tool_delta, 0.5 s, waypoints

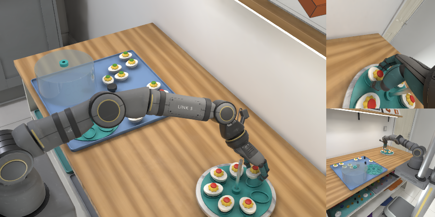R 267 956 868, 15 98 13, 64 0 -77, 33, tips 13 15 104, 20 61 106, 6 61 106. Base. Camera 1021, 0 64 77, 100 0 0

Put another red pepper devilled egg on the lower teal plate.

R499503505500500501497t500502500i500499499m500499499 B500500500
